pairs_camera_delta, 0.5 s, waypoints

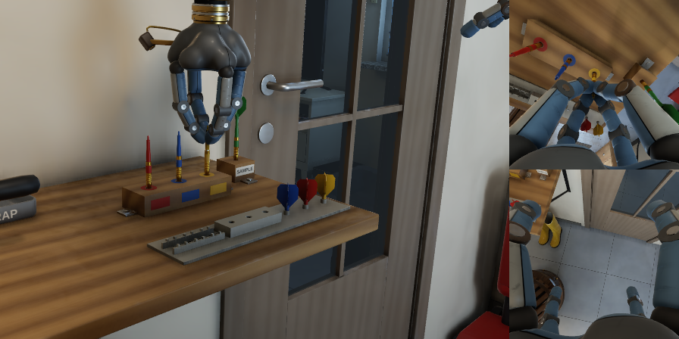R 440 -191 1130, -54 61 57, 84 33 44, 195, tips 0 -110 179, 109 0 179, 0 109 179, -109 0 179. L -78 -62 1119, -4 96 28, -51 -26 82, 0, tips 0 9 178, 10 0 179, 0 -10 178, -9 0 179. Base. Camera 363, 4 -96 -28

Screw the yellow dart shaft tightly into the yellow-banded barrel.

R: position x=+0 y=+0 z=+0 rotation rx=+0.0 ry=+0.0 rz=+0.0 thumb thumb_x=+0 thumb_y=+0 thumb_z=+0 middle middle_x=+0 middle_y=+0 middle_z=+0 | L: position x=+0 y=+0 z=-1 rotation rx=+0.0 ry=-0.8 rz=-0.3 grip=+5 thumb thumb_x=+0 thumb_y=+3 thumb_z=+0 index index_x=+3 index_y=+0 index_z=+0 middle middle_x=+0 middle_y=-3 middle_z=+0 ring ring_x=-3 ring_y=+0 ring_z=+0 | base forward=+0 left=+0 turn_left=+0.0
